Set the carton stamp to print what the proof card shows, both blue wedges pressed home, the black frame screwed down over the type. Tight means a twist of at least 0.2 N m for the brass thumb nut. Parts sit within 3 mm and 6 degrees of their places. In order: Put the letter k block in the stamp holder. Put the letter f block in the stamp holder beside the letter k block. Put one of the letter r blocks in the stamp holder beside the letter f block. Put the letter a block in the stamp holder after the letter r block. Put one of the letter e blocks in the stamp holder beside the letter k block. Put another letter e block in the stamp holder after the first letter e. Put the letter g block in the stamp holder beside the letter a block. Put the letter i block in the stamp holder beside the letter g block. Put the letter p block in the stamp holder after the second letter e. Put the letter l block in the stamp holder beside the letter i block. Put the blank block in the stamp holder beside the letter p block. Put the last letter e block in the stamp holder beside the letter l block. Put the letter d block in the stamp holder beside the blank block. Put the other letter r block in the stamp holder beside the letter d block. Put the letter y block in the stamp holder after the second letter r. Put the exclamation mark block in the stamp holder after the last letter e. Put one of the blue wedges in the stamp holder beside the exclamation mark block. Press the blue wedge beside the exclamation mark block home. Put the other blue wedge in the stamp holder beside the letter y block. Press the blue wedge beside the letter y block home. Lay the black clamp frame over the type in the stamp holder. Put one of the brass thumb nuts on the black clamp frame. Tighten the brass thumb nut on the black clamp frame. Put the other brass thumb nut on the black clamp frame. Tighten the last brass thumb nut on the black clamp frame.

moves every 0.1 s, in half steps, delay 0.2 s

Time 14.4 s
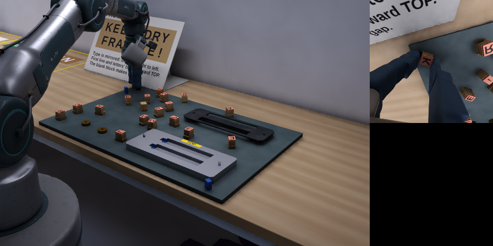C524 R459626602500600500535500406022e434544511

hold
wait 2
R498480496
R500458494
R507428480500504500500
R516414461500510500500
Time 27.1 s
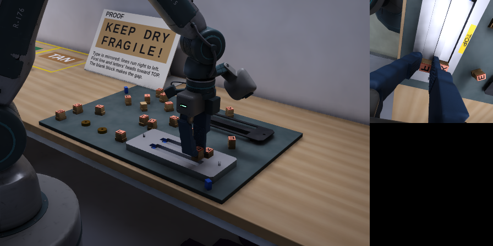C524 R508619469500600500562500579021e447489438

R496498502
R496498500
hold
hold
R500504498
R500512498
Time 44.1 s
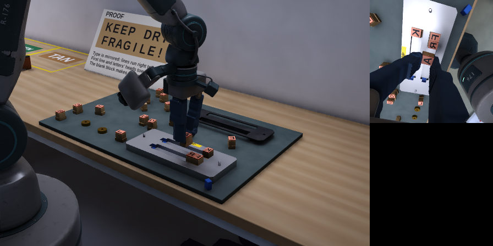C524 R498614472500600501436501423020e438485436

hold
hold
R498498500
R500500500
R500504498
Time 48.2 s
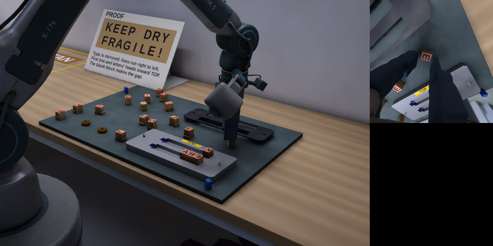C524 R530622492500600500499500400028e464501452

R498504502
hold
hold
R498498500500500500472
hold
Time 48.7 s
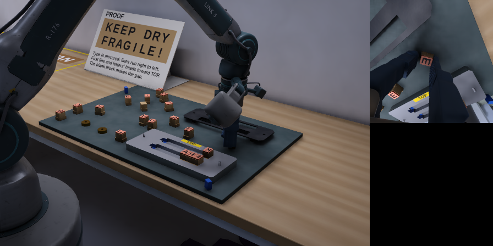C524 R530626492500600500499500400028e465503453

hold
hold
hold
hold
R496480500
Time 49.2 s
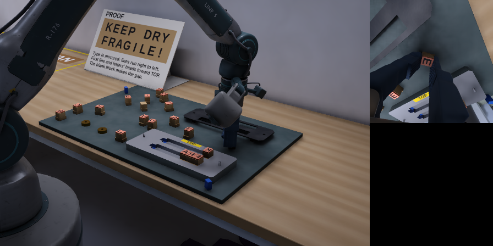C524 R530626492500600500499500400021e465503453

R494462498500504500500
R483440489500514500500
R467430476500528500500
R437448454500552500500
R412480437500572500500
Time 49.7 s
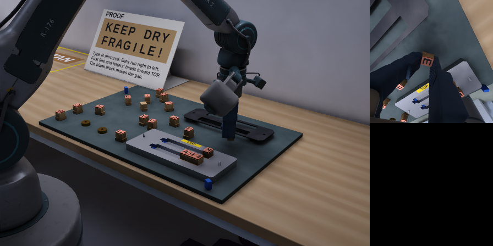C524 R528618491500600500492500400021e462500451

R412504437500572502500
R429514448498558502500
R458524470498534502500
R483530489
R496520498500502502500
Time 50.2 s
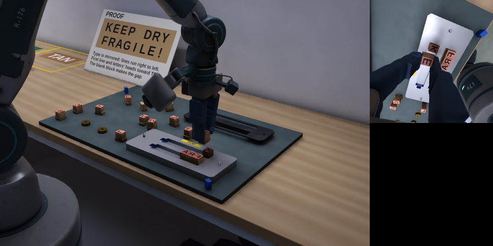C524 R508615477501600500440501420021e446489441

hold
hold
hold
R500504498
R502512498
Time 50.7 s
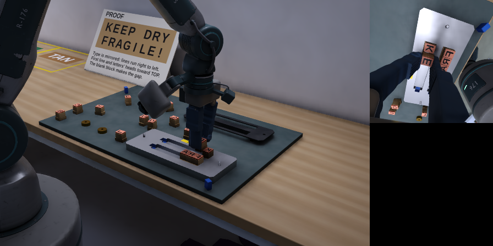C524 R508619476500600500438500421021e447490441

R500516498
R498514498
R498512496
R498510494
R498508494
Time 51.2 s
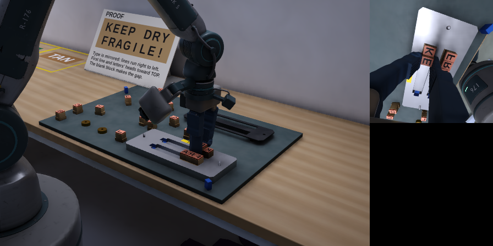C524 R508623476500600500438500421021e450491442

hold
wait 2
R498500494498500500510
R498500494498500500507
hold
R498498498
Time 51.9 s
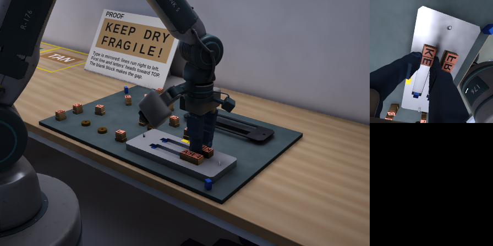C524 R508624476500600501439501421021e450491442

hold
R494496502
R494486500
R496470500
R489454517500512500500
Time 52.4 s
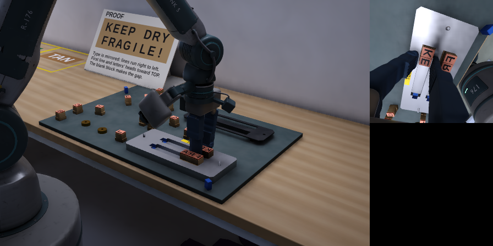C524 R508624475500600500438500421028e450491442

R471444546500532500500
R455452580500552500500
R442476601500566500500
R437494613500572500500
R435500616500576500500
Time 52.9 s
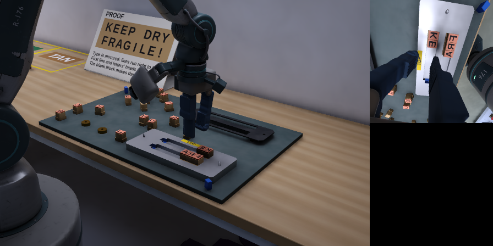C524 R503613484500600500423500436028e443488442

R435498616502576500500
R435500614502576502500
R435498614502576502500
R435500616502576500500
R435500616502576500500
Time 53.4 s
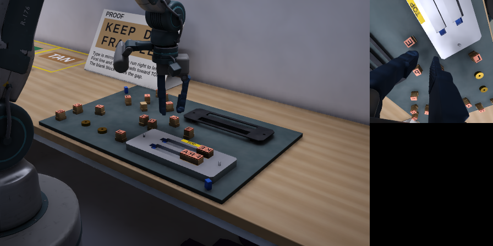C524 R487613515501600499400501501028e439491456

R435500616502576500500
R437500617502574500500
R437500615502574500500
R439506611502574500500
R442518605502570500500
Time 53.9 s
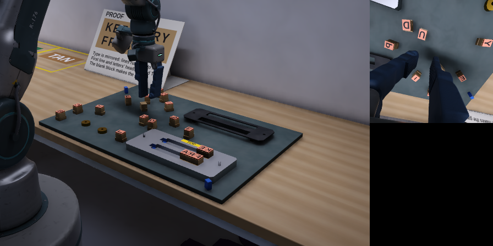C524 R470613547500600498425501566028e435499474

R453528583504556500500
R471530552504536500500
R487522523502518500500
R498510508502506500500
hold
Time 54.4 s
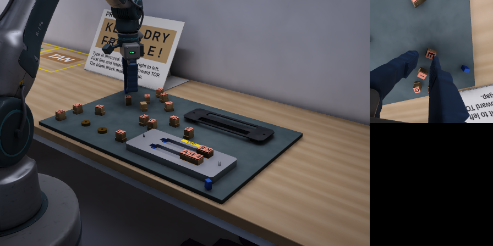C524 R457618571500600499471501596028e432511490

hold
hold
hold
hold
R502496494
hold
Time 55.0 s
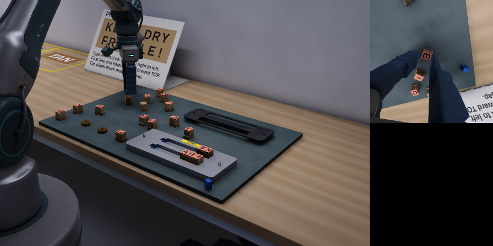C524 R456620572500600500473500596028e432513491

hold
hold
R500510498
R500522498
R498530498
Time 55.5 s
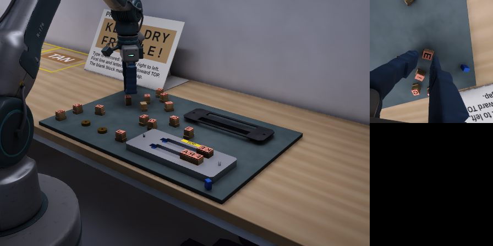C524 R457620572500600500473500596028e432512490

R498526496
R500516496
hold
hold
R500496496500500500473
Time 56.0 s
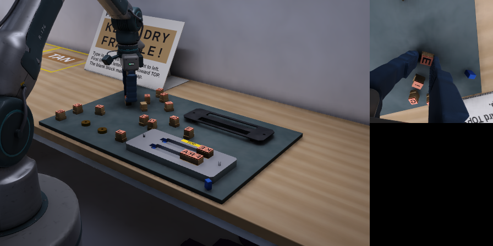C524 R457626572500600500473500596028e432515493

hold
hold
hold
hold
hold
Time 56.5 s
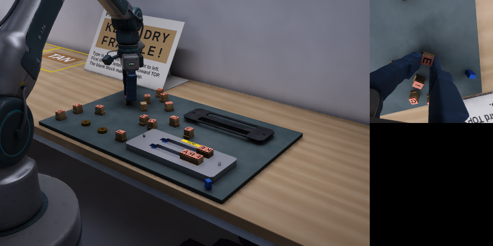C524 R457626572500600499473500596020e432515493

R500482498
R500460496502498500500
R507430484502490500500
R516416465500478500500
R534436432500456500500
R550472403500436500500
